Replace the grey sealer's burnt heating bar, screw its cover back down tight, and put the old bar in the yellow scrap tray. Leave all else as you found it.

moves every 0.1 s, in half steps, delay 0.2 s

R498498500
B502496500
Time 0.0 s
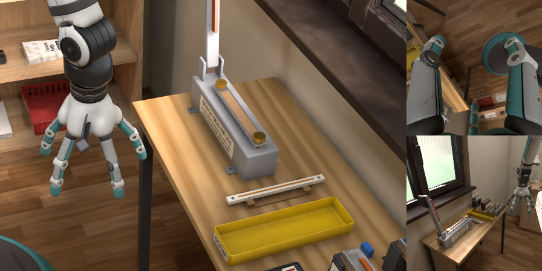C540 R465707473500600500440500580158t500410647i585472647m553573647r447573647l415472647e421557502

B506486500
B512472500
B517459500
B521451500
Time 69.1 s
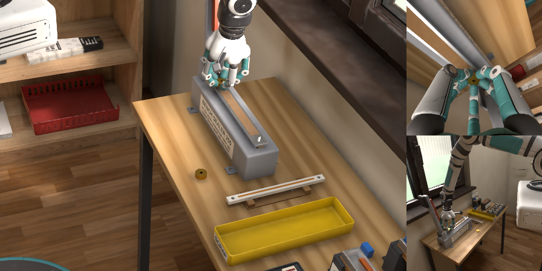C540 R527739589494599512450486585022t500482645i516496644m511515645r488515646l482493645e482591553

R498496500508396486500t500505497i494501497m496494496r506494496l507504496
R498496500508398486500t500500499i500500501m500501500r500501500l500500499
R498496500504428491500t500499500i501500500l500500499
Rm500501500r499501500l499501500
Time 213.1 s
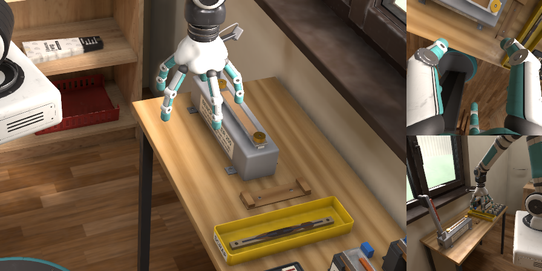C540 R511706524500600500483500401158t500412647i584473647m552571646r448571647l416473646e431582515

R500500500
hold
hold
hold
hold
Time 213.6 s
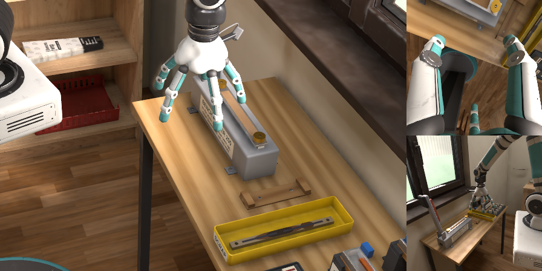C540 R511706524500600500483500401158t500410647i586472647m553573646r447573647l414472647e431582515

hold
hold
hold
hold
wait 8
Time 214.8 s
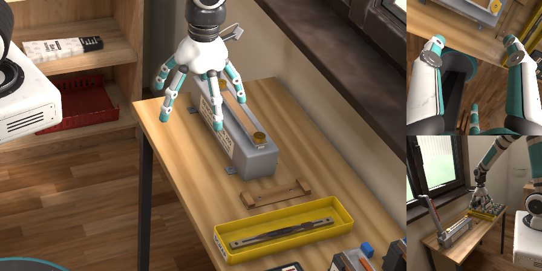C540 R511706524500600500483500401158t500410647i586472647m553573646r447573647l414472647e431582515

done
